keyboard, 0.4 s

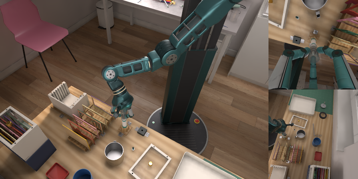R -55 807 538, 0 100 0, -72 0 70, 24, tips 0 -19 151, 18 10 151, -17 10 151. Base. Camera 959, 0 76 65, 100 0 0

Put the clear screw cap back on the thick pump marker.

> f1 e4 x15
